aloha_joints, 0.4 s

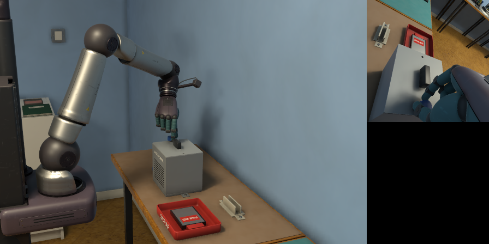R joints -18 25 15 88 -27 98 148, 448 114 1001, 1 0 -100, -37 -93 0, 0, tips 28 38 122, 19 61 125, 7 45 63, -11 43 56, -22 42 51. Torso joints 610. Camera -39 -1246 1493, 35 89 -29, 93 -36 1
[-0.308, 0.440, 0.255, 1.535, -0.475, 1.719, 2.582, 0.00, 0.028, 0.038, 0.122, 0.019, 0.061, 0.125, 0.007, 0.045, 0.063, -0.011, 0.043, 0.056, -0.022, 0.042, 0.051, 0.610]

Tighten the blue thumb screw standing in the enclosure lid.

[-0.308, 0.469, 0.231, 1.488, -0.401, 1.771, 2.679, 0.00, 0.016, 0.032, 0.124, 0.016, 0.063, 0.125, 0.007, 0.043, 0.075, -0.010, 0.040, 0.066, -0.021, 0.039, 0.060, 0.611]
